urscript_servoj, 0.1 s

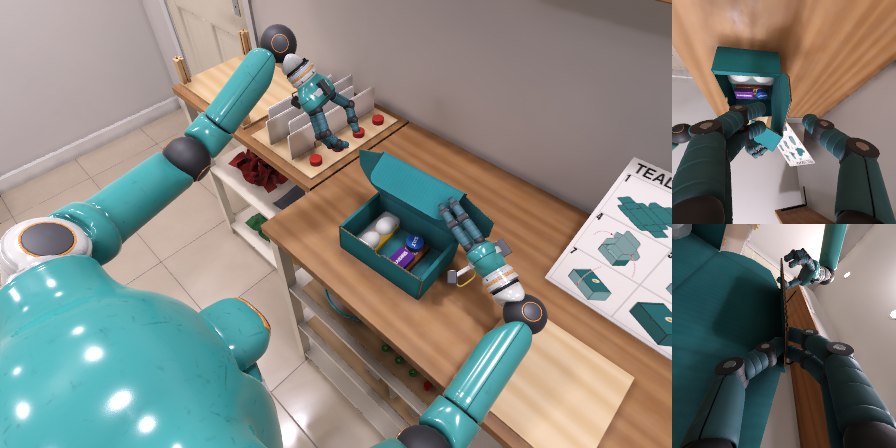R joints 44 17 9 70 114 -68 -115, 605 -108 1056, 33 90 28, -63 -1 78, 0, tips 0 -6 145, 12 8 147, -12 7 146. L joints 75 37 -8 63 74 -101 -148, 624 174 1089, 18 -60 -78, 98 13 13, 40, tips 0 29 145, 12 -28 147, -12 -28 147. Torso joints 478. Base. Camera 70 -309 1646, 47 45 -76, 66 -75 -4
servoj([0.7660, 0.2972, 0.1518, 1.2242, 1.9921, -1.1784, -2.0155]) # right
rq_move(255) # right
set_thumb([0.000, -0.006, 0.145]) # right
set_index([0.012, 0.008, 0.147]) # right
set_middle([-0.012, 0.007, 0.146]) # right
servoj([1.3117, 0.6414, -0.1483, 1.0937, 1.2937, -1.7691, -2.5840]) # left
rq_move(174) # left
set_thumb([0.000, 0.029, 0.145]) # left
set_index([0.012, -0.028, 0.147]) # left
set_middle([-0.012, -0.028, 0.147]) # left
set_torso([0.478])
set_base([0.000, 0.000, 0.0000])

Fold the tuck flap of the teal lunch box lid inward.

servoj([0.7682, 0.2992, 0.1500, 1.2167, 1.9891, -1.1805, -2.0160]) # right
set_thumb([0.000, 0.012, 0.135]) # right
set_index([0.012, -0.012, 0.137]) # right
set_middle([-0.012, -0.008, 0.138]) # right
servoj([1.3137, 0.6410, -0.1484, 1.0915, 1.2936, -1.7691, -2.5846]) # left
rq_move(175) # left
set_thumb([0.000, 0.029, 0.146]) # left
